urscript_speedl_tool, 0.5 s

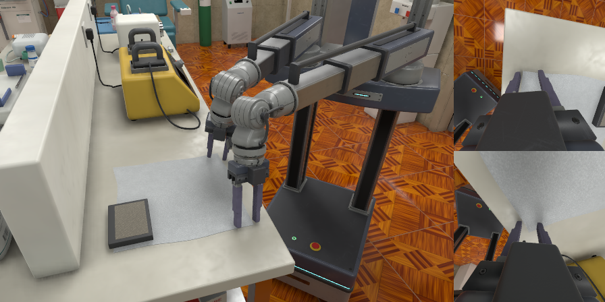R -23 533 784, -12 96 25, -98 -15 12, 32. L 48 534 533, 0 96 -26, -87 -13 -47, 37. Camera 552, 0 55 83, 100 -1 0

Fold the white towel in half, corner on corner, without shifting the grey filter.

speedl(in_tool([0.004, 0.005, -0.015, -0.34, 0.12, -0.08]), a=5) # right
rq_move(152) # right
speedl(in_tool([0.000, 0.005, -0.016, -0.39, -0.17, 0.02]), a=5) # left
rq_move(140) # left
